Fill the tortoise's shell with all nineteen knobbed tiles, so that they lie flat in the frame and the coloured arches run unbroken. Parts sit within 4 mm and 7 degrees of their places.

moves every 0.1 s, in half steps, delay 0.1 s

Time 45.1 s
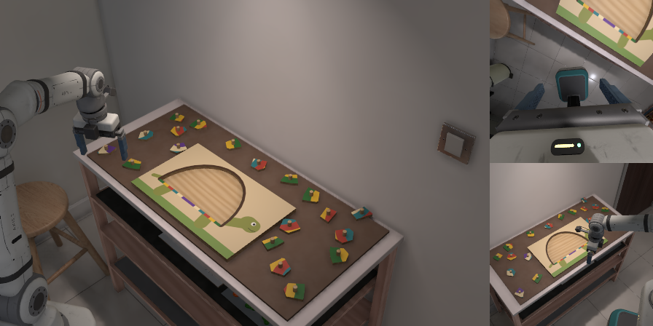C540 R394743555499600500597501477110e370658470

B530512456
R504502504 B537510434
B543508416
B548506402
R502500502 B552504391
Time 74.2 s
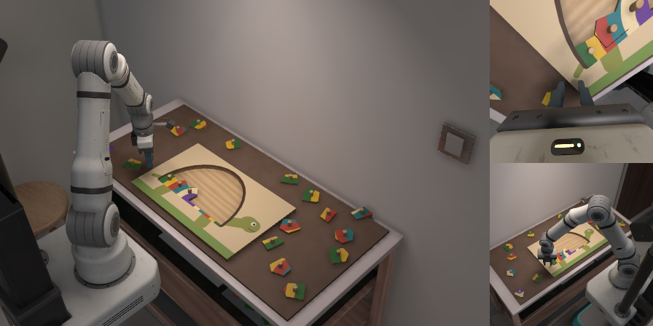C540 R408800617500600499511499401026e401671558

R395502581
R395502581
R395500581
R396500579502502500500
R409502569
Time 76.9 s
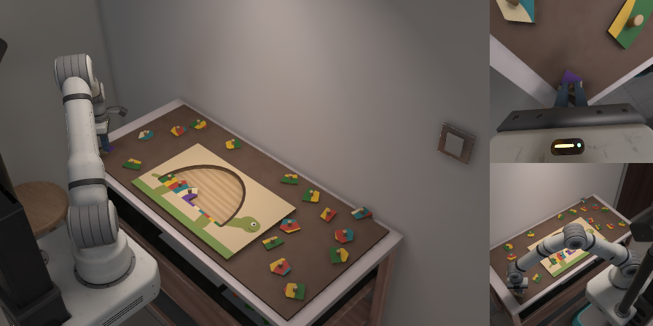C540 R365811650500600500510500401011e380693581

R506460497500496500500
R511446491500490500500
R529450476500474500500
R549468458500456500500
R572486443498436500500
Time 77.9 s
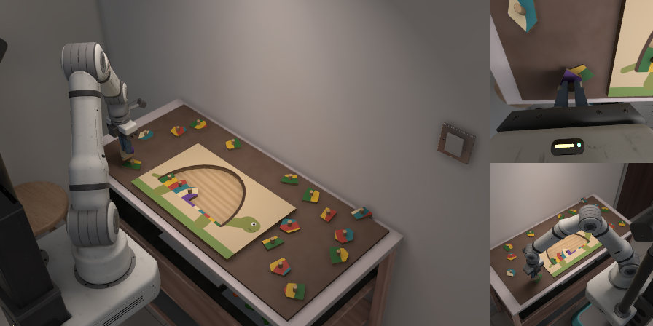C540 R391800630499600500577501437011e392677566

R592498427498416498500
R592498427498416498500
R592500427498416498500
R592500427500416500500
R592500427500416500500
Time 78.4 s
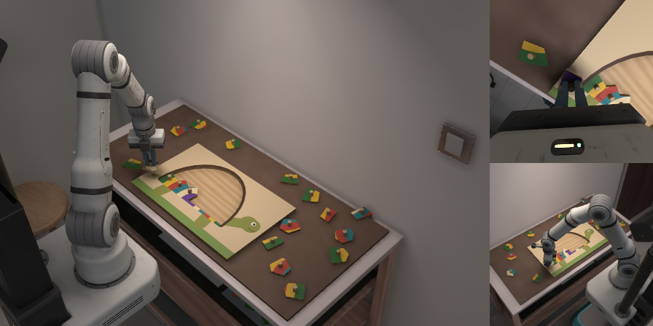C540 R414800612500600500600500504011e403670555

R592498427500416498500
R592500427498416498500
R592498427498416498500
R592500427500418498500
R588500427500420498500
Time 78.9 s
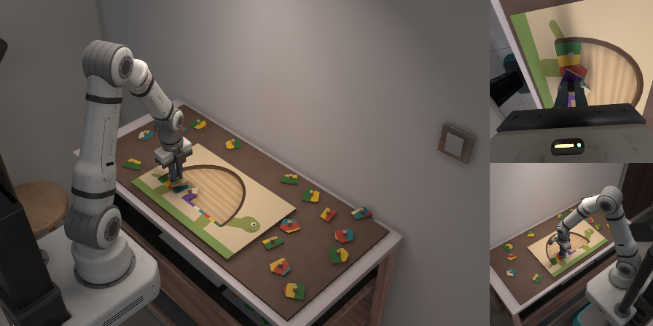C540 R437800593499600500572500569011e414666546

R579500436500428498500
R565502450498440498500
R543504469498462498500
R522506483498480500500
R509504493500492500500
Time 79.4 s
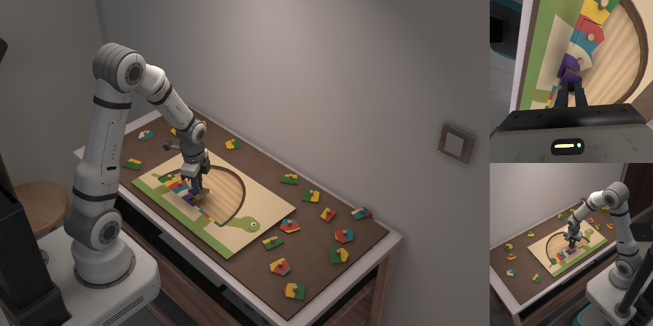C540 R452801581500600500532500595011e421665539

R502502498
hold
hold
R500500502
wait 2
R500500500
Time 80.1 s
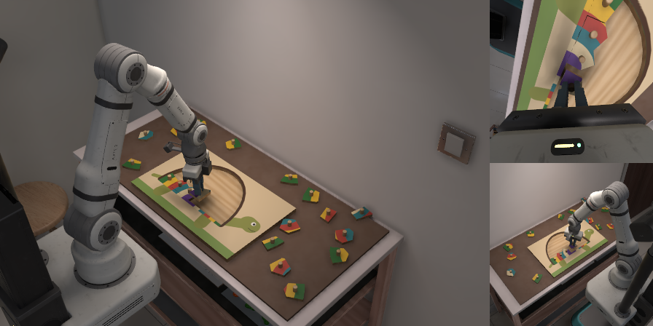C540 R453801580500600500529500596011e422666539

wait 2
R498510500
R496520500
R496530502
R496530500
R496526498
R496520498
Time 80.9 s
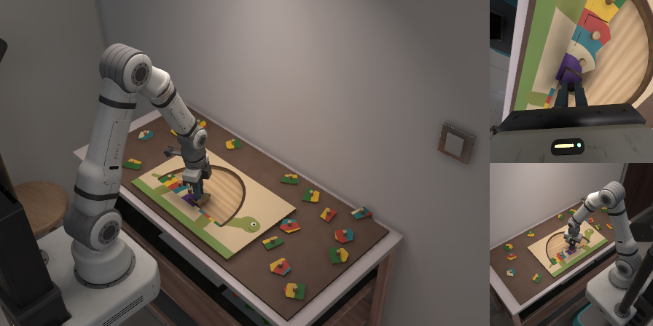C540 R453806581500600500529500596011e425668543

R498514498
R500510500
R500504500
hold
hold
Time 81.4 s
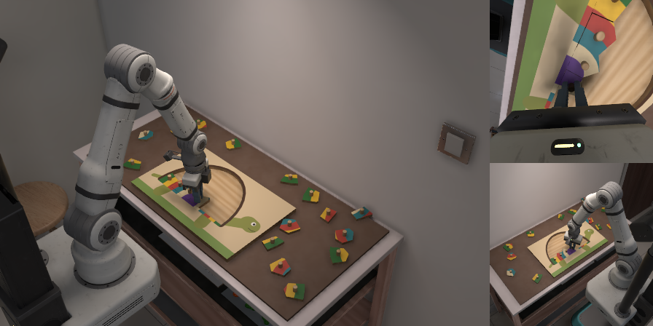C540 R452810580500600500529500596011e426669545

R500504500500500500510
hold
hold
hold
R500494500
R500488500
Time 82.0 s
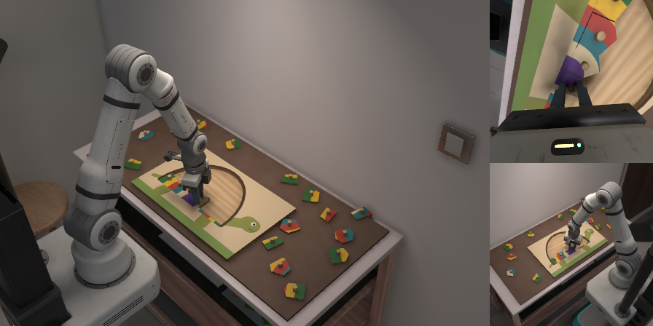C540 R452810580500600500529500596021e427670545

R504474500500502500500
R510456499500504500500
R530452496500514500505
R555462491500526502500
R589480487500542504500
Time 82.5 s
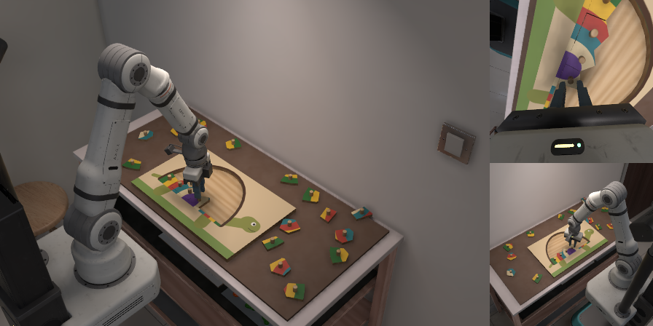C540 R454803580500600500532500595021e424666540

R613492485502552504500
R627500483502560504500
R633502482502562504500
R635502482504562502500
R635500482504562502500
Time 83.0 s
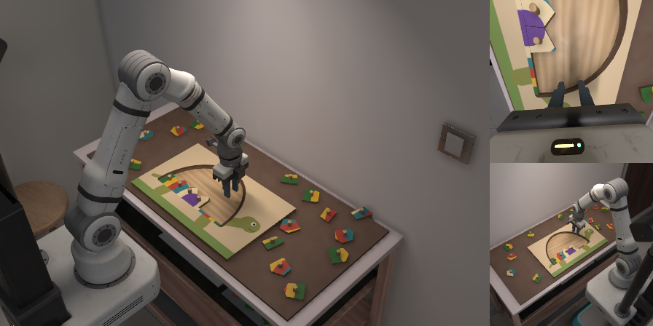C540 R482800577496600503570501571026e437671537

R633500482504564502500
R633500484504564502500
R633500482504562500500
R633500482504562500500
R633500482506562499500
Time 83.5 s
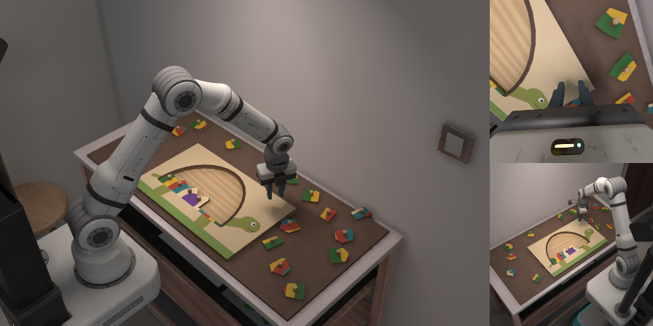C540 R512800573497600508596501529026e455681535

R635500484506562497500
R633500484506562497500
R633500484506564497500
R633500484506564497500
R633500482504562496500
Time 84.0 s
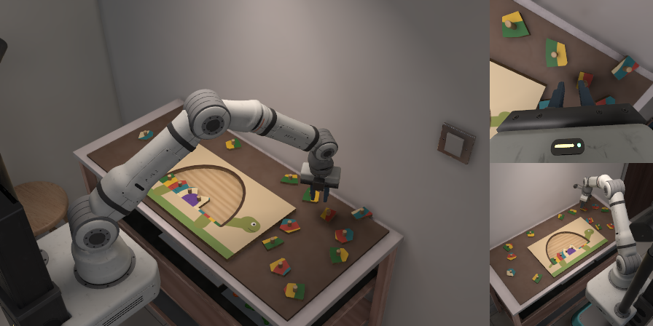C540 R549800569503599513595501470026e472697532

R621502484504556496500
R605502488504548496500
R577502491504536496500
R546504495502522498500
R520504498500510498500
